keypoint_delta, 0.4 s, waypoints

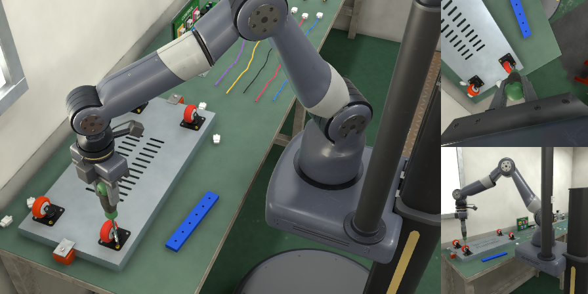R -230 863 738, 0 100 0, 78 0 -62, 31. Base. Camera 1049, 0 70 71, 100 0 0

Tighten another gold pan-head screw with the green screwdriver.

R498500501500499458500500541 B500500500
